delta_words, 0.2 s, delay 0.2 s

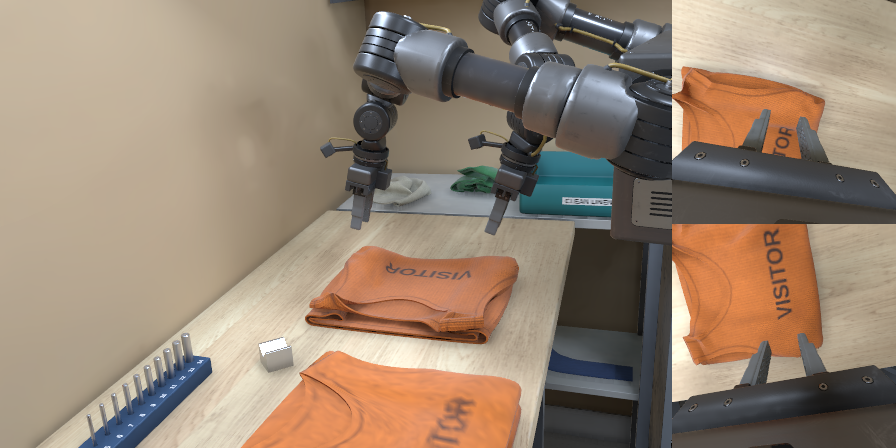R 263 436 1225, -31 94 12, 37 0 93, 38. L 14 435 1309, -20 98 8, 37 0 93, 38. Base. Camera 1470, -3 32 95, 100 8 0

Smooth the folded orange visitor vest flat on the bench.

R right 11 down 27 near 11 tipnear 4 tipright 9 L right 16 down 28 away 13 tipnear 2 tipright 4 B500500500
